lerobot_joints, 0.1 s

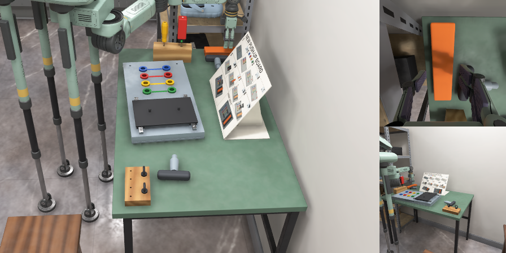R joints -73 98 91 62 81 94 -5, 709 426 73, -1 -2 -100, 26 -97 1, 72. Torso joints 607. Base. Camera 786 -1621 1197, -9 76 -64, 98 16 6
{"j1.pos": -73.0, "j2.pos": 98.2, "j3.pos": 91.0, "j4.pos": 62.5, "j5.pos": 81.5, "j6.pos": 93.8, "j7.pos": -4.6, "grip.pos": 60, "t1.pos": 606.9, "forward.pos": 0.0, "left.pos": 0.0, "turn_left.pos": 0.0}

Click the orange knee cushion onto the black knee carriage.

{"j1.pos": -73.2, "j2.pos": 97.8, "j3.pos": 91.4, "j4.pos": 63.5, "j5.pos": 82.4, "j6.pos": 92.4, "j7.pos": -5.6, "grip.pos": 60, "t1.pos": 606.9, "forward.pos": 0.0, "left.pos": 0.0, "turn_left.pos": 0.0}
